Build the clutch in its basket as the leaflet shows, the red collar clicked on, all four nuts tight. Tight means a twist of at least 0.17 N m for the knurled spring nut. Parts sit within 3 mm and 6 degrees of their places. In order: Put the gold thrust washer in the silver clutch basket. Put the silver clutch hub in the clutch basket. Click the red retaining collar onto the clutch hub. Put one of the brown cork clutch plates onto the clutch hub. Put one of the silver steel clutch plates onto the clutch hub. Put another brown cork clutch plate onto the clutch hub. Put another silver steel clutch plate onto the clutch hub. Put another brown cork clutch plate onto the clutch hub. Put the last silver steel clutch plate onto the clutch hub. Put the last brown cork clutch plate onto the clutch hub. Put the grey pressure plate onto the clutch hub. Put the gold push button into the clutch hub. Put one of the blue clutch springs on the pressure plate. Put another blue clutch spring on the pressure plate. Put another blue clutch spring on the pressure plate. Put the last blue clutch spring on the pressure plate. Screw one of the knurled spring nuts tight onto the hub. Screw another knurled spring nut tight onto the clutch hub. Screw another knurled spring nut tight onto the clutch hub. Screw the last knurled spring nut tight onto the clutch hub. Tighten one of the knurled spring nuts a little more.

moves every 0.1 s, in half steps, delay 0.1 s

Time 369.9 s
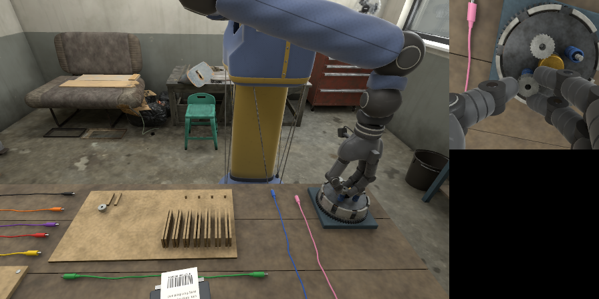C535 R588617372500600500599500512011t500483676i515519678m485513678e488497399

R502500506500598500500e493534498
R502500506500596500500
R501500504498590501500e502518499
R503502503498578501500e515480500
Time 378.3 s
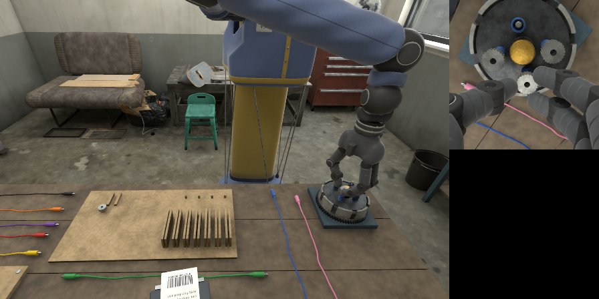C535 R588615373499600499554500416013t500482676i515519678m485516677e490491400

R502492499501418502500t500497500i500502500m500504500e514470505
R502498499501410502500t500498500m500503501e518468506
R502498499501414502500t500498500i500501500e511482503
R502498499501414502500
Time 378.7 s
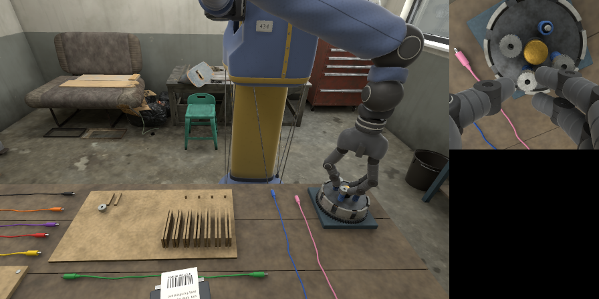C535 R587614372499600499590500457019t500479676i515521678m485520677e493482401

R502496499500410500500m500501500
R504496499500406500500
R504498501501404502500e525468508
R504498501501404502500
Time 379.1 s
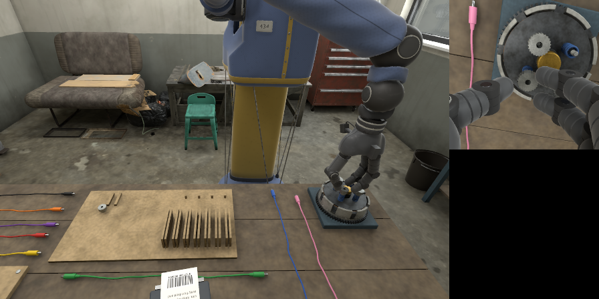C535 R588614372500600499597501525021t500477676i515521678m485521678e495478402

R506496500501402502500e530462511
R506496500501400502500
R504498501500398500500e533460514
R505498503500398500500
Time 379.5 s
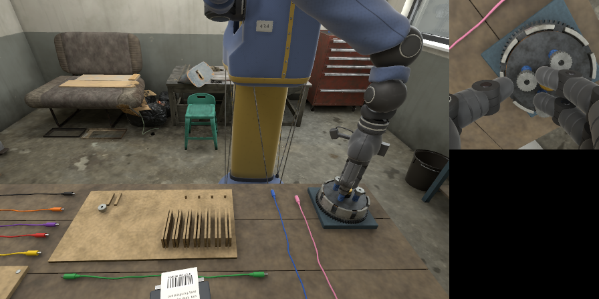C535 R588614371499600500553501585022t500477676i515521678m485522678e502468405

R505496503501398502500
R505498505501398502500
R503498503500398500500e538466517
R503498505500398500500
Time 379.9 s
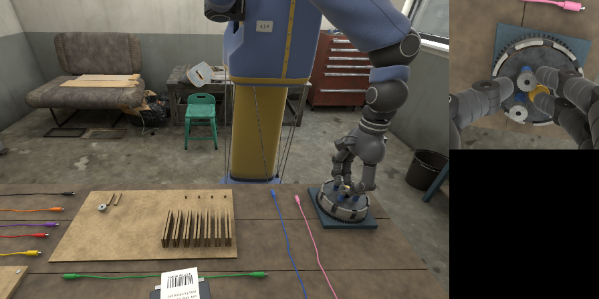C535 R589614372499600500477500597022t500477676i515521678m485522678e509459408

R503496505500396500500
R503496505501394502500e547466523
R501498504501394502500
R502498506500394500500e550470526
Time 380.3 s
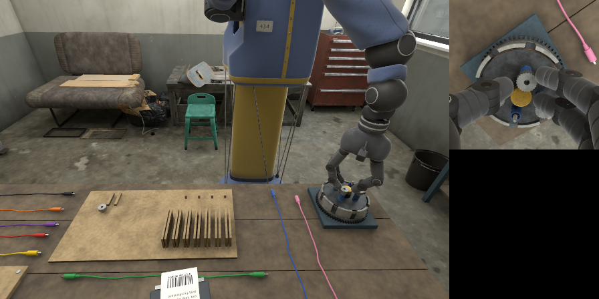C535 R589614372499600500414499551022t500477676i515521678m485522678e519450414

R501498504500396500500e536480519
R499500504500406500500e497508495
R499506502500422500500e467532476
R496514501500444500500e468540473
